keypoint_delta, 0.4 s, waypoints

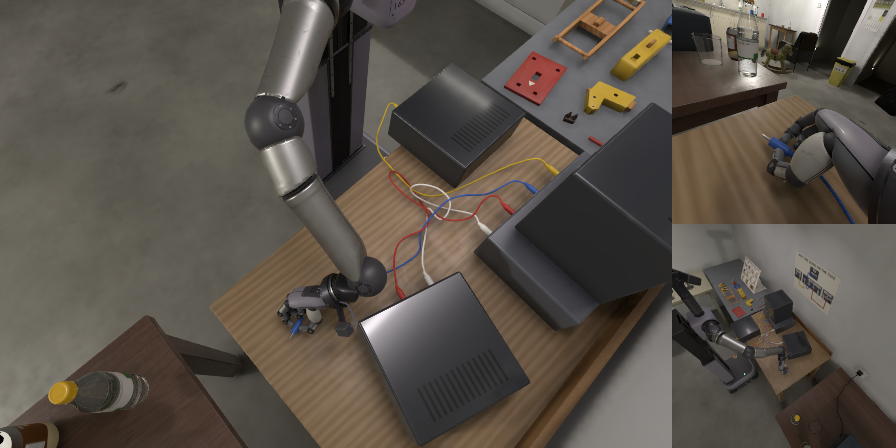R -92 762 108, -24 81 -54, -92 -2 38, 4, tips 14 26 90, 15 47 92, 5 38 55, -8 35 49. Base. Camera 1560, -1 92 40, 100 2 0

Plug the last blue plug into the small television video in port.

R568455563512475469518475461t501506498i501494497m500500500r500501500 B500500500
